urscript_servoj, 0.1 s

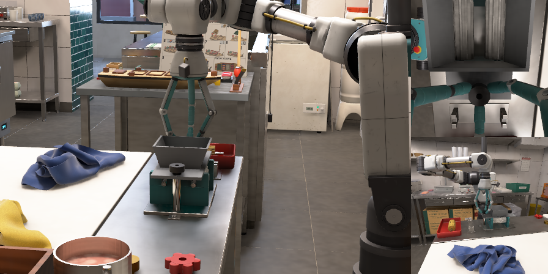R joints 110 32 -92 108 -78 91 -82, 446 -31 954, 0 0 -100, 92 -39 0, 24, tips 0 -19 198, 16 9 199, -16 10 198. Torso joints 268. Base. Camera 83 1391 1309, 22 -95 -23, -97 -23 2
servoj([1.9134, 0.5629, -1.6117, 1.8818, -1.3614, 1.5939, -1.4263])
rq_move(219)
set_thumb([0.000, -0.019, 0.198])
set_index([0.016, 0.009, 0.199])
set_middle([-0.016, 0.010, 0.198])
set_torso([0.268])
set_base([0.000, 0.000, 0.0000])

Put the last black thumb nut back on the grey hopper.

servoj([1.9134, 0.5633, -1.6121, 1.8822, -1.3623, 1.5934, -1.4262])
rq_move(216)
set_index([0.016, 0.010, 0.199])
set_middle([-0.017, 0.010, 0.198])
